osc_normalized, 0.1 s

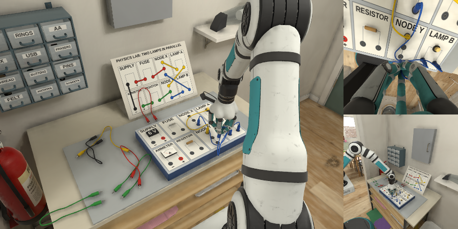R 496 -304 127, 0 0 -100, -59 -80 0, 1, tips 0 -8 146, 8 -3 146, 5 8 147, -3 8 147, -8 -2 147. Base. Camera -35 255 811, 66 -41 -63, -52 -85 1

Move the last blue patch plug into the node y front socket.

[-0.001, -0.001, -0.030, 0.000, 0.000, 0.000, 1.00, 0.000, 0.000, 0.000, 0.000, 0.000, 0.000, 0.000, 0.000, 0.000, 0.000, 0.000, 0.000, 0.000, 0.000, 0.000, 0.000, 0.000, 0.000]
